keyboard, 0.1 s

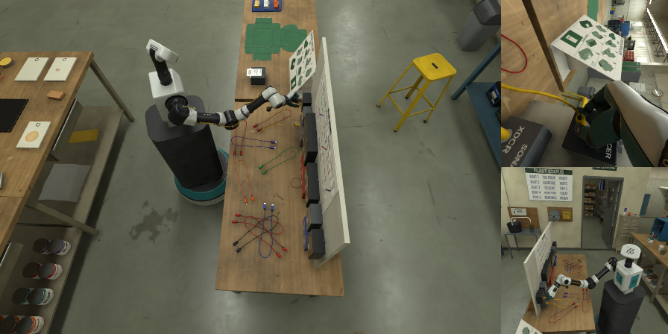R 237 1361 1172, 74 67 -5, 7 0 100, 4, tips 15 33 124, 16 59 125, 7 46 61, -10 44 55, -22 42 50. Base. Camera 1562, -4 88 47, 100 5 0

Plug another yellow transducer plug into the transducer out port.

> d2 s1 x4 thumb 0 3 -1 index 1 -2 -1 middle 0 0 2 ring 0 1 1
